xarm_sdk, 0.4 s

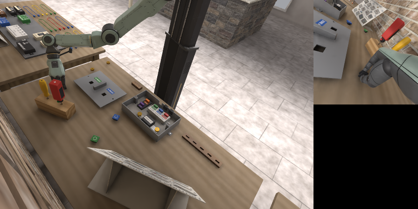R 664 -92 28, 2 8 -100, 16 98 8, 3, tips 19 39 148, 22 69 150, 8 52 83, -13 49 74. Base. Camera 728 876 835, -47 -53 -71, -84 51 17
arm.set_servo_cartesian([663.8, -91.9, 27.9, 175.5, 0.2, 170.7])
arm.set_gripper_position(19)
arm.move_thumb(19.2, 38.9, 148.3)
arm.move_index(21.5, 68.9, 150.3)
arm.move_middle(8.4, 52.4, 83.1)
arm.move_ring(-13.4, 48.6, 73.7)
base.move(0.0, 0.0, 0.0)

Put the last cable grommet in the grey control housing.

arm.set_servo_cartesian([663.9, -92.0, 32.8, 175.5, 0.2, 170.7])
arm.set_gripper_position(0)
arm.move_thumb(21.5, 61.4, 140.5)
arm.move_index(25.6, 45.7, 141.2)
arm.move_middle(8.4, 52.3, 77.4)
arm.move_ring(-13.4, 49.8, 69.3)
